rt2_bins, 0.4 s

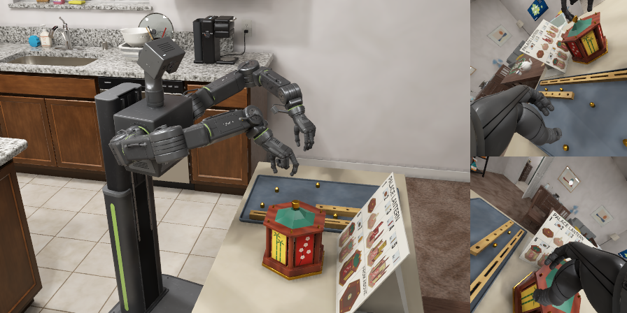R 568 -67 247, 11 0 -99, 99 0 11, 44, tips 13 11 104, 19 67 105, 5 68 105, -8 34 56, -18 33 50. L 532 235 203, 0 0 -100, -86 50 0, 30, tips 13 -18 105, 20 -61 106, 5 -61 105, -8 -34 56, -18 -33 50. Base. Camera 1041 -1421 979, -39 82 -43, 91 42 -2

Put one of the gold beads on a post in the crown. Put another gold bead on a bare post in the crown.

0 128 128 128 128 128 128 114 128 128 128 128 128 128 128 128 128 128 128 128 128 128 128 128 128 128 128 128 128 159 128 128 128 128 128 128 128 128 128 128 128 128 128 128 128 134 122 163
